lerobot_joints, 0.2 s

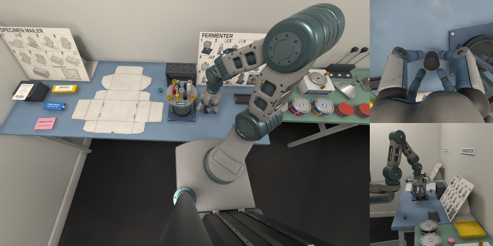R joints 41 -71 6 146 0 29 1, 384 7 79, 0 0 -100, 87 49 -1, 50, tips 0 -35 158, 34 0 158, 0 34 158, -35 0 157. Torso joints 585. Base. Camera -1 160 753, 40 -3 -92, -6 -100 0
{"j1.pos": 41.1, "j2.pos": -71.4, "j3.pos": 5.6, "j4.pos": 145.6, "j5.pos": 0.1, "j6.pos": 29.1, "j7.pos": 1.0, "grip.pos": 31, "thumb_x.pos": 0.0, "thumb_y.pos": -34.6, "thumb_z.pos": 157.7, "index_x.pos": 34.2, "index_y.pos": 0.0, "index_z.pos": 157.6, "middle_x.pos": 0.0, "middle_y.pos": 34.2, "middle_z.pos": 157.7, "ring_x.pos": -34.6, "ring_y.pos": 0.0, "ring_z.pos": 157.4, "t1.pos": 585.1, "forward.pos": 0.0, "left.pos": 0.0, "turn_left.pos": 0.0}

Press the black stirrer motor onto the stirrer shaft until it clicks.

{"j1.pos": 41.0, "j2.pos": -71.3, "j3.pos": 5.6, "j4.pos": 145.6, "j5.pos": 0.1, "j6.pos": 29.1, "j7.pos": 1.0, "grip.pos": 28, "thumb_x.pos": 0.0, "thumb_y.pos": -28.6, "thumb_z.pos": 157.7, "index_x.pos": 28.2, "index_y.pos": 0.0, "index_z.pos": 157.6, "middle_x.pos": 0.0, "middle_y.pos": 28.2, "middle_z.pos": 157.6, "ring_x.pos": -28.7, "ring_y.pos": 0.0, "ring_z.pos": 157.4, "t1.pos": 585.2, "forward.pos": 0.0, "left.pos": 0.0, "turn_left.pos": 0.0}
